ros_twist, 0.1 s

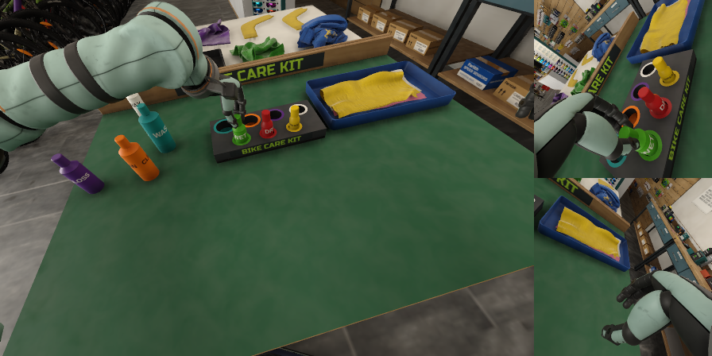R 556 -255 161, 0 0 -100, 99 -12 0, 36, tips 13 15 105, 18 64 106, 3 64 105. L 616 186 86, 0 -3 -100, -100 10 0, 11, tips 13 -27 105, 18 -51 106, 3 -50 105. Base. Camera 274 21 356, 58 20 -79, 21 -97 -9

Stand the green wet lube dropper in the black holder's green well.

right_twist: {linear: {x: 0.000, y: 0.000, z: 0.000}, angular: {x: 0.00, y: 0.00, z: 0.00}}
right_gripper: {position: 0.037}
right_thumb: {thumb_x: 0.000, thumb_y: 0.000, thumb_z: 0.000}
right_index: {index_x: 0.000, index_y: 0.000, index_z: 0.000}
right_middle: {middle_x: 0.000, middle_y: 0.000, middle_z: 0.000}
left_twist: {linear: {x: 0.000, y: 0.000, z: 0.000}, angular: {x: 0.00, y: 0.00, z: 0.00}}
left_gripper: {position: 0.012}
left_thumb: {thumb_x: -0.010, thumb_y: 0.012, thumb_z: 0.000}
left_index: {index_x: -0.001, index_y: -0.022, index_z: 0.000}
left_middle: {middle_x: 0.000, middle_y: -0.021, middle_z: 0.000}
cmd_vel: {linear: {x: 0.000, y: 0.000}, angular: {z: 0.00}}
